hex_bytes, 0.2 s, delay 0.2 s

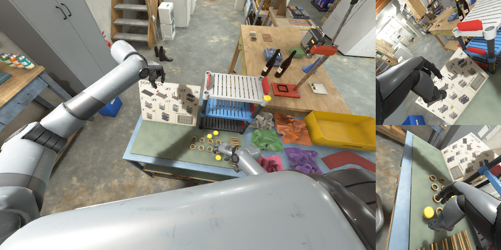R 203 772 250, 1 100 0, -73 1 68, 57, tips 17 9 124, 27 83 125, 6 84 124, -13 40 67. L -150 444 517, -1 100 2, -46 1 -89, 19, tips 17 -22 124, 26 -71 125, 6 -44 75, -13 -40 66. Base. Head -10 59. Camera 857, 0 86 52, 100 0 0

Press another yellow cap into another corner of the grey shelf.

80280183280080080065A800800800800800800800800800800800800800800800800800800CC3800800800800800800800800800800800800800800800800800
